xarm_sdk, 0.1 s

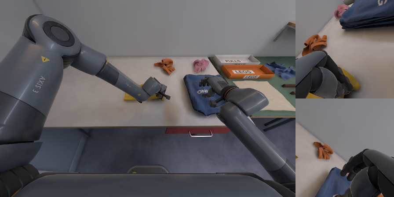R 497 -298 965, 43 2 -90, 90 5 43, 40, tips 17 18 124, 26 75 125, 6 75 124, -15 75 121. L 560 -89 828, 2 -2 -100, -88 48 -3, 0, tips 13 -45 122, 23 -43 122, 6 -54 126, -13 -48 121. Base. Head 0 52. Camera 126 0 1358, 62 0 -78, 0 -100 0
right.set_servo_cartesian([496.7, -297.9, 965.5, 154.7, 0.2, 92.8])
right.set_gripper_position(357)
right.move_thumb(16.8, 18.2, 123.6)
right.move_index(26.1, 74.8, 124.9)
right.move_middle(5.6, 75.2, 124.4)
right.move_ring(-15.1, 75.2, 121.4)
left.set_servo_cartesian([559.7, -88.9, 827.5, -178.4, -0.4, -118.8])
left.set_gripper_position(0)
left.move_thumb(12.6, -45.4, 122.5)
left.move_index(23.1, -42.9, 122.2)
left.move_middle(5.6, -53.8, 126.1)
left.move_ring(-12.6, -47.7, 120.9)
base.move(0.0, 0.0, 0.0)
head.move(0.1, 51.6)

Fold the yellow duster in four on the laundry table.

right.set_servo_cartesian([496.8, -298.0, 965.4, 154.7, 0.2, 92.8])
right.set_gripper_position(355)
right.move_thumb(16.9, 18.0, 123.5)
right.move_index(25.9, 74.5, 124.8)
right.move_middle(5.6, 74.7, 124.6)
right.move_ring(-15.4, 75.0, 121.4)
left.set_servo_cartesian([533.8, -83.1, 827.4, -178.4, -0.4, -126.8])
left.move_thumb(22.5, -80.5, 101.8)
left.move_index(22.0, -26.1, 112.7)
left.move_middle(5.6, -39.0, 117.6)
left.move_ring(-13.1, -48.3, 120.8)
head.move(0.3, 51.6)
